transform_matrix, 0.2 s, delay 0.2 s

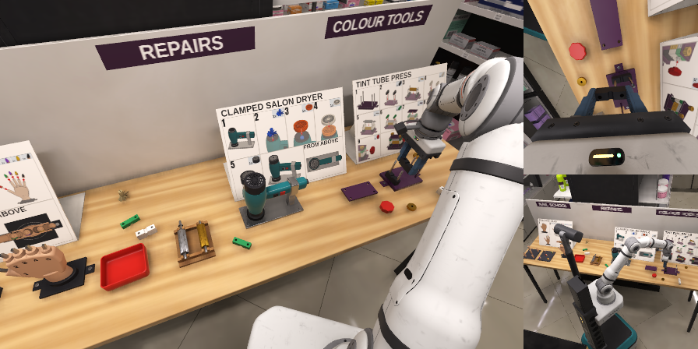R 644 -136 121, -1 0 -100, 90 43 0, 53. Base. Camera 1 170 669, 65 17 -74, 25 -97 0
matrix: -0.427 0.904 -0.005 0.644 0.904 0.427 0.004 -0.136 0.006 -0.003 -1.000 0.121; gripper: 0.053
base: 0.000 0.000 0.000

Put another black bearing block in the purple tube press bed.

matrix: -0.564 0.826 0.005 0.719 0.826 0.564 -0.002 -0.201 -0.005 0.003 -1.000 0.125; gripper: 0.042
